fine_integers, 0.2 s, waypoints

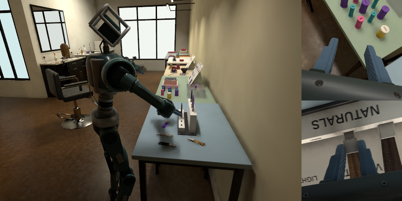R 484 -153 71, 76 -46 -46, 52 85 0, 21. L 413 462 268, 74 27 -62, 34 -94 0, 44. Base. Camera -149 -1133 619, 36 86 -36, 92 -39 -2
48411,-15276,7087,5594,19846,-3411,2097,41342,46196,26760,-26557,-4588,-12925,4397,0,0,0

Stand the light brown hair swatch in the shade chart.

48386,-15278,6155,5651,19810,-3326,984,41372,46191,26826,-26534,-4624,-12922,4397,-6,3,-1
